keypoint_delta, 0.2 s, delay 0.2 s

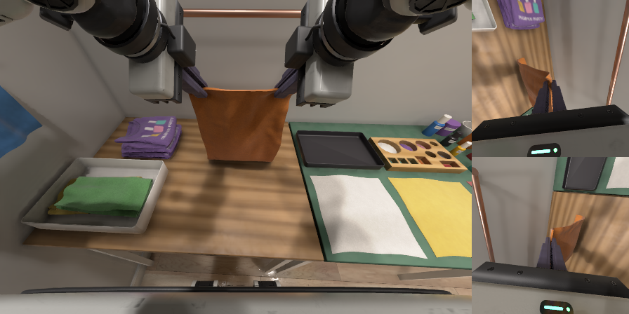R 98 170 330, -10 72 68, -3 69 -73, 3. L -78 170 337, 17 72 67, 4 -68 73, 8. Base. Head 0 50. Camera 1279, 0 77 64, 100 0 0

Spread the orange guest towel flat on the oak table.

R499518492499514487500506492 L499519490500511489500504494 B500500500
